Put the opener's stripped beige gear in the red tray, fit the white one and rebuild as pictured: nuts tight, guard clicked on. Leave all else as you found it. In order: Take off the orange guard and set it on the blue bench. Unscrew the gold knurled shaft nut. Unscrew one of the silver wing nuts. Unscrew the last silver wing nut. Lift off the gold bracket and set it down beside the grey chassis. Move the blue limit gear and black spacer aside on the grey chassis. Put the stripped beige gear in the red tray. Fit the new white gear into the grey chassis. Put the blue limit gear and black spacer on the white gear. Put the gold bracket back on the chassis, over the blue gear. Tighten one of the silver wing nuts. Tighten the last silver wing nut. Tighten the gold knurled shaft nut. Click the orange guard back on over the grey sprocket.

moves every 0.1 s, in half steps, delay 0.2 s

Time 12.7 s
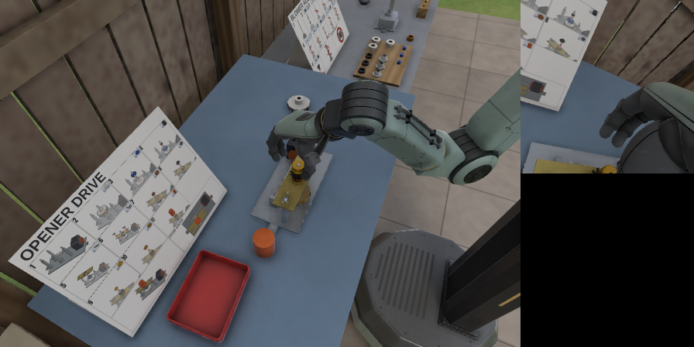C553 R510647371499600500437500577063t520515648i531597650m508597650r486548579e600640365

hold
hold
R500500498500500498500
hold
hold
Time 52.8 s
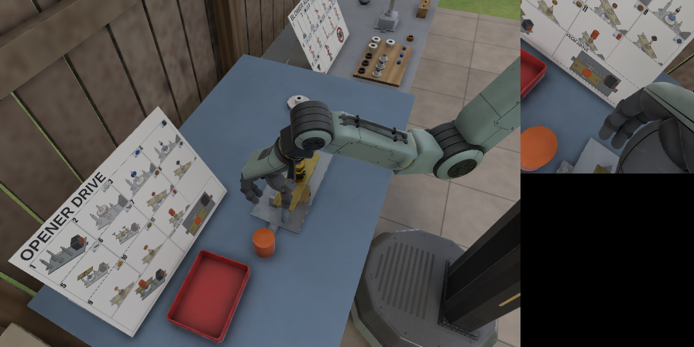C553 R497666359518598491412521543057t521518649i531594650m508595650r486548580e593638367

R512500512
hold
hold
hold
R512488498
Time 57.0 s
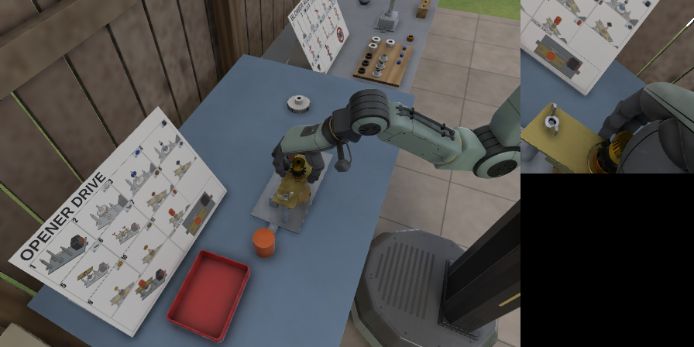C553 R513665377500600500410500544050t519521648i531590650m508591649r486551567e620646373

R500452500
R500446500
R503440496
R513450482
R524466465
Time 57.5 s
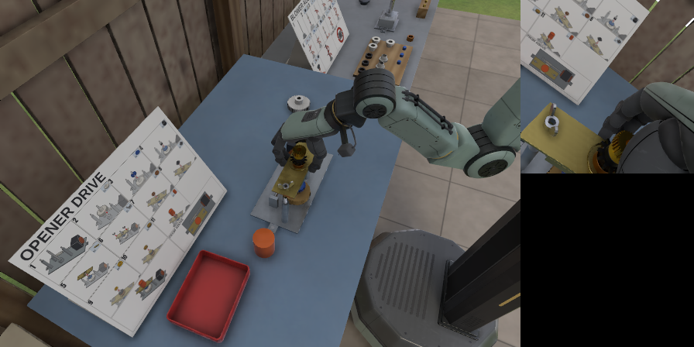C553 R513653377499600500410499544050t519521648i531590650m508591649r486551567e614645373

R534484455
R539494448
R540500444
R540500444
R539502446
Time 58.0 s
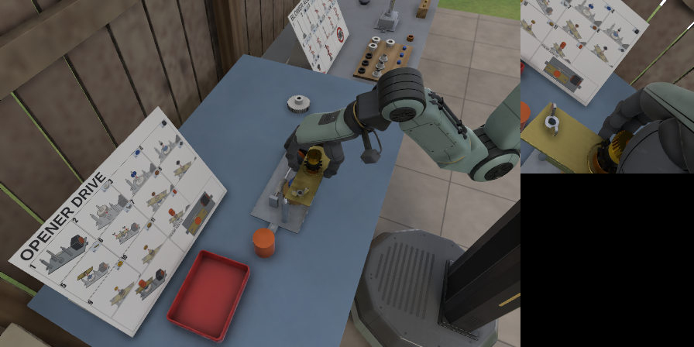C553 R521648365499600500410499544050t519521648i531590650m508591649r486551567e615645370

R537504445
R537518449
R532532457
R521548471
R511558486
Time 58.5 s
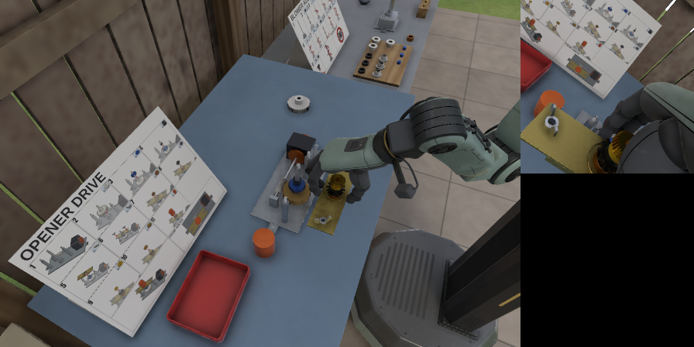C553 R532652350499600501410499544050t519521648i531590650m508591649r486551567e623646369

R505564497
R502564500
R500564500
R500564500
R502558500
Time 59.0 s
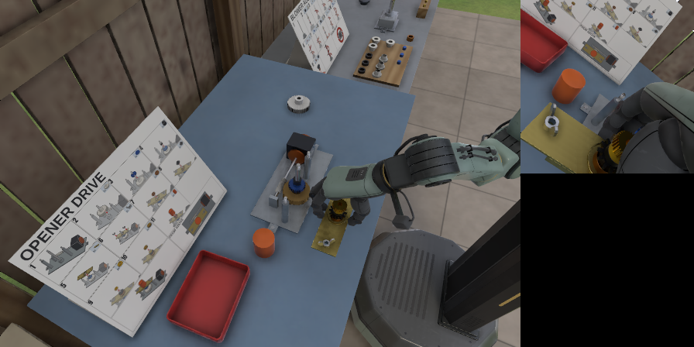C553 R534669347500600500410500544050t519521648i531590650m508591649r486551567e633647373

R502552500
R500540500
R500526500
R500516500
R502512500
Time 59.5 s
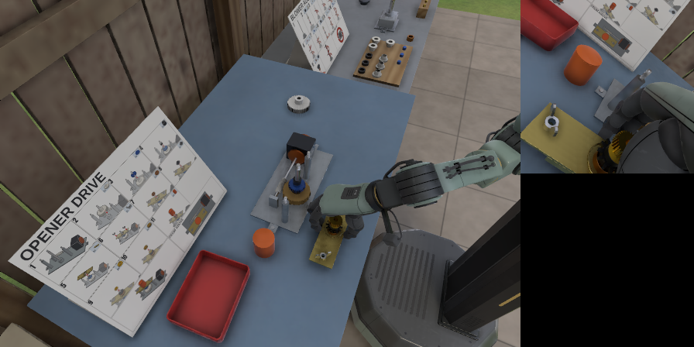C553 R534685347500600500410500544050t519521648i531590650m508591649r486551567e638647376

R500510500
R500510500
hold
hold
hold
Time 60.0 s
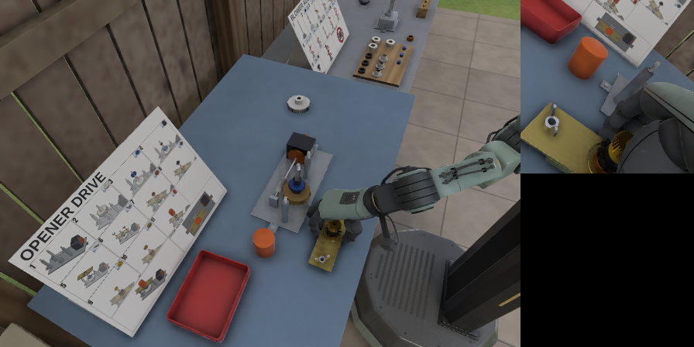C553 R534689347500600500410500544050t519521648i531590650m508591649r486551567e639647376

hold
R502500500t502514498i499493499m500493498
Rt501500500i500499500m500499500
Rt500499500i500501500m500501500
hold
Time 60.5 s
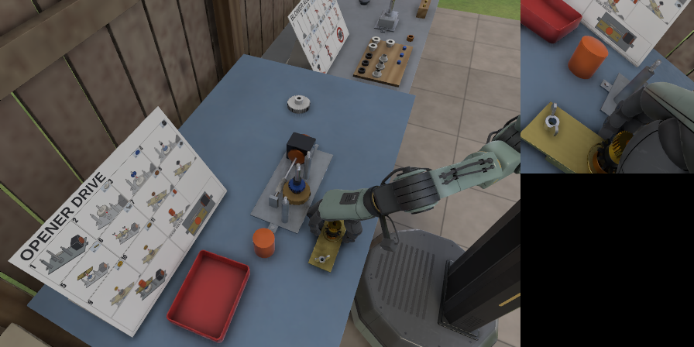C553 R534689347500600500410500544051t520521649i531591650m508591650r486551567e639647376

R500498500t499500500i500501500m500501500
Ri500501500m500501500
Rt500498500i500503500m500503500
Ri500502500m500502500
R500486500
R500458500r500498504
